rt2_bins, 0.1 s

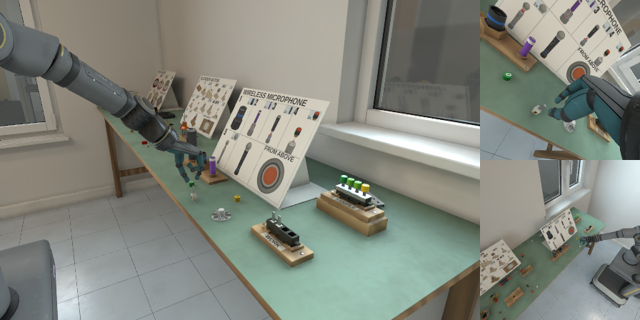R 513 199 74, 7 -1 -100, 98 -17 7, 6, tips 13 26 105, 13 53 105, 6 37 62. Base. Camera 237 -501 379, 49 81 -33, 85 -52 -1

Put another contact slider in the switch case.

0 130 131 122 128 128 126 244 128 132 127 128 127 128 128 128 128 128 128 128
